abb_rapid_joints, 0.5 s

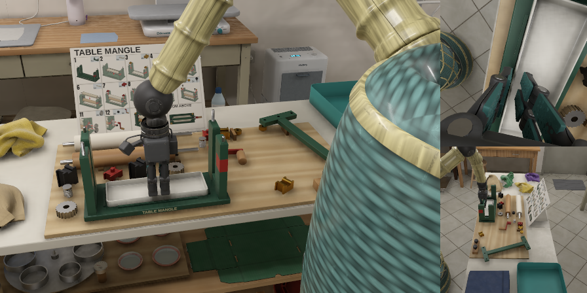R joints 132 21 14 113 -53 -31 -1, 675 -242 78, 0 -1 -100, 69 -72 1, 17. Torso joints 658. Base. Camera 65 462 706, 46 -74 -49, -84 -54 2
MoveAbsJ [132.2,20.8,14.0,113.2,-53.1,-31.5,-0.9], vmax, fine, tool0;
g_MoveTo 17.0;
Set_torso [657.9];
Set_base [0.0,0.0,0.0];

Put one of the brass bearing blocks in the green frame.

MoveAbsJ [146.3,20.9,6.4,119.3,-41.6,-33.9,20.9], vmax, fine, tool0;
g_MoveTo 28.1;
Set_base [0.1,0.0,0.0];
